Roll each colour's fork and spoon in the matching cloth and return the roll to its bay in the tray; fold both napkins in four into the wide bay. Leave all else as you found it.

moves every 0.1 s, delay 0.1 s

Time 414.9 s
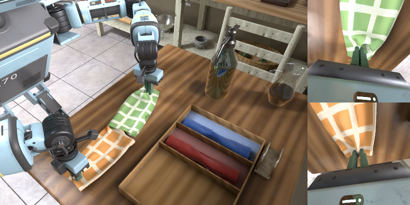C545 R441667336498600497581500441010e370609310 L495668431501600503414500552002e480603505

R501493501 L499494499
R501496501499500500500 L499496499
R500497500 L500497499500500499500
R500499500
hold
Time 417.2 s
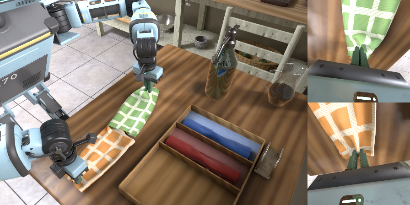C545 R440670335500600500581500441010e368612309 L495665431502600504414500551002e480601504

hold
R500501499500500500513
R501501499
R502500498
R503500498
hold
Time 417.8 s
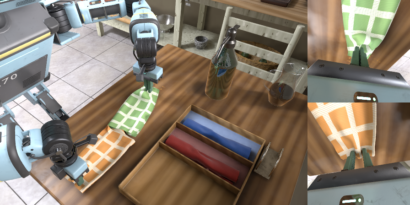C545 R441671334500600500581500441023e368612309 L495665431502600504414500551002e480601504

R501500500
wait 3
R500504500
R500509500
R500509500
R500509500
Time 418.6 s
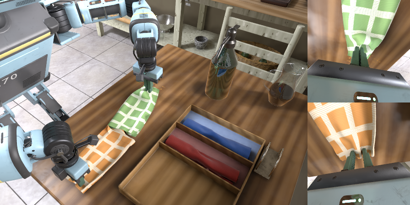C545 R441672334500600500581500441023e368612309 L495665431502600504414500552002e480601504

R500507500
hold
R500506500
R500505500500500500496 L500500500
hold
hold
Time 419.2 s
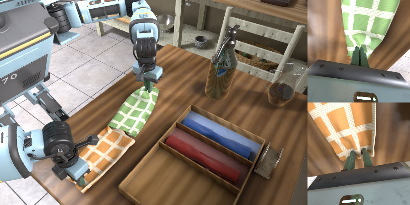C545 R441672334500600500581500441019e368612309 L495665431502600504414500552002e480601504

R499504500
R499504500500500500495
hold
R500505499500500500496
hold
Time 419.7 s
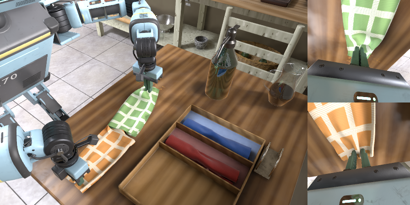C545 R441672334500600500581500441012e368612309 L495665431502600504414500552002e480601504

R500505500500500500496
hold
hold
hold
hold
hold
hold
hold
hold
hold
hold
hold
hold
hold
hold
hold
hold
hold
hold
hold
hold
R500504499
hold
R500505500
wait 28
R499504499501500500495
hold
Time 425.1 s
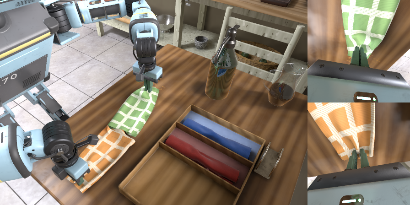C545 R441672334500600500581500441011e368612309 L495665431502600504414500551002e480601504

R500505500
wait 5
R500504500
R500503500499500501500
R500500501
R501497502
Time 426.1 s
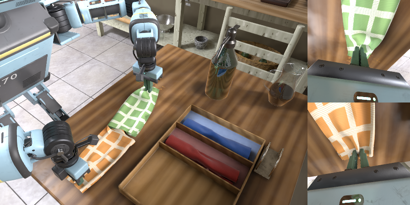C545 R441672334500600499581500441010e368612309 L495665431502600504414500551002e480601504

R501492502499500501500
R501489502
R502488503498500501500
R502489503
R501490502499500501500
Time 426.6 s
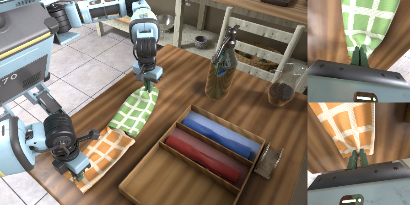C545 R442667336498600497581500441010e370610310 L495665431502600504414500551002e480601504

R501493501499500501500
R501495501499500501500
R500497501
hold
hold
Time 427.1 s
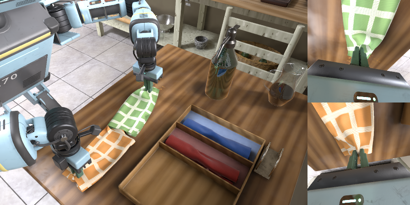C545 R442664336497600496581500441010e372608312 L495665431502600504414500552002e480601504

hold
R500501500
R500502500
R499503499501500499500
R499504498
R499505498502500499500
R498506498502500499500
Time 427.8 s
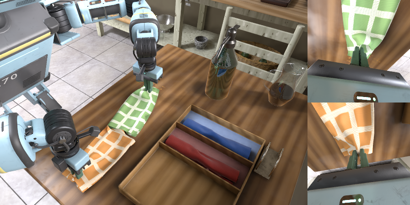C545 R442665336498600496581500441010e371609311 L495665431502600504414500552002e480601504

R498506498502500499500
R498505497502500499516
R499501498501500499500
R500497499500500499529
R500495499
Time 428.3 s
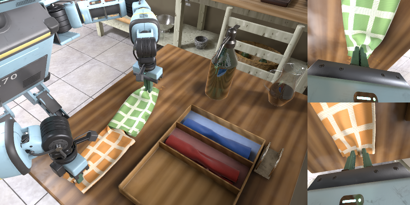C545 R441667335499600500581500441026e368611309 L495665431502600504414500552002e480601504

R500495499500500500508
R500496500
R500498500
R500499500
hold
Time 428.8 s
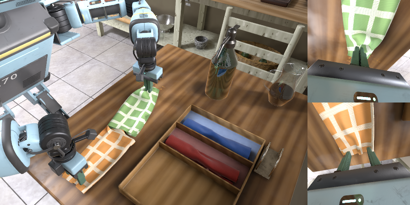C545 R441665334500600500581500441048e368610309 L495665431502600504414500551002e480601504

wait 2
R500502499
R501503499500500500497
R502506498
R502507497
R502506497
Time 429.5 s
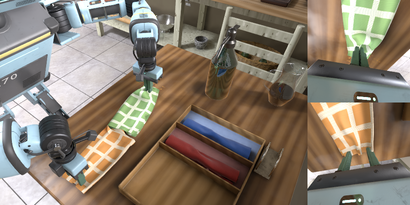C545 R441666334500600500581500441045e368611309 L495665431502600504414500552002e480601504

R501504499
R501502500
hold
hold
hold
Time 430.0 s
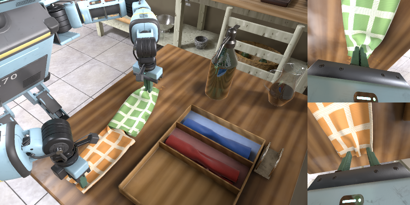C545 R442668333500600500581500441045e369612310 L495665431502600504414500552002e480601504

R499501500
R500503500
R500507499e500499500
R500509500
R500507500
R500506500
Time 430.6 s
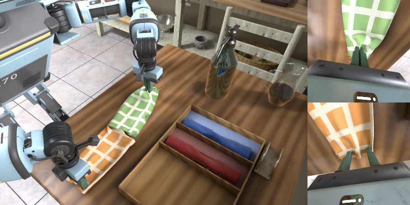C545 R442671333500600500581500441045e369612310 L495665431502600504414500551002e480601504

R500503500500500500497
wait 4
R500503500
R500504500
hold
hold
hold
R500505500
hold
hold
R500504500500500500497
hold
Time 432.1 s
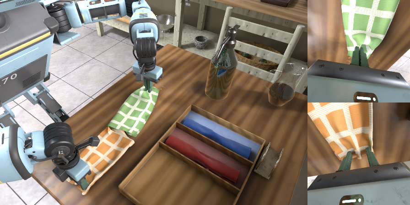C545 R442672333500600500581500441042e369613310 L495665431502600504414500552002e480601504

hold
hold
R500505499500500500494
hold
hold
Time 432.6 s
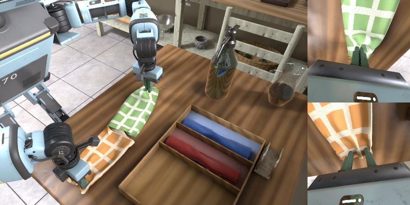C545 R442672333500600500581500441034e369613310 L495665431502600504414500551002e480601504

hold
R499504500500500500496
hold
R500505499
hold
R499505500500501501495
hold
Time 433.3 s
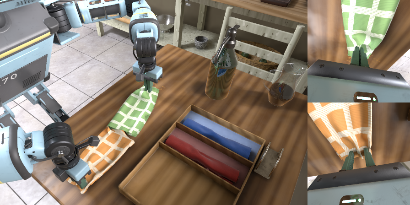C545 R442672333500600500581500441030e369613310 L495665431502600504414500551002e480601504

R500505499500500500500
hold
R499504499500500500496
hold
R500505500
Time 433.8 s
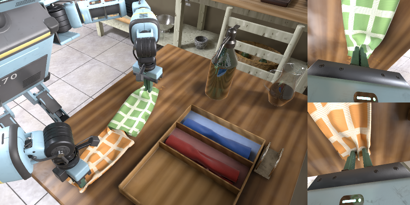C545 R442672333500600500581500441022e369613310 L495665431502600504414500551002e480601504

hold
R500505499500500501495
hold
R499504500500500500500
R499505500
R499505500500500500496
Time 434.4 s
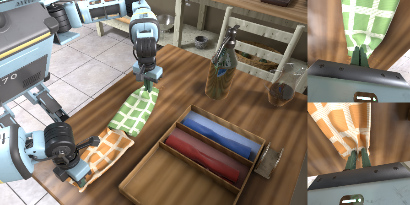C545 R442672333500600499581500441017e369613310 L495665431502600504414500552002e480601504

hold
hold
hold
R500505499501500501496
hold
R499505500500500500500
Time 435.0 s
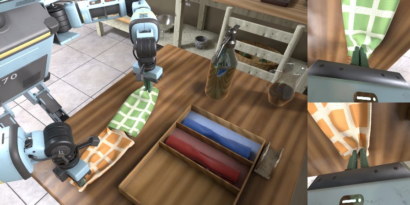C545 R442672333500600500581500441009e369613310 L495665431502600504414500551002e480601504

hold
R499505500500500500497
hold
R499504500500500501503
R499505500
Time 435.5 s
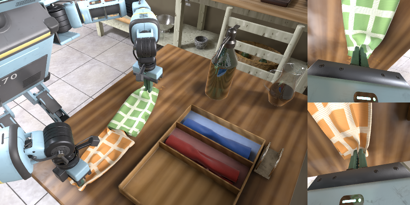C545 R442672333501600500581499441004e369613310 L495665431502600504414500551002e480601504

R499505500500500501495
hold
hold
hold
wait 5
Re498511500
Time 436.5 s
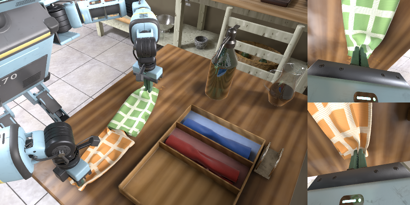C545 R442672333500600499581500441003e369613310 L495665431502600504414500552002e480601504

Re499517501
Re499516501
R499504500
R499502501
R500498502499500501500
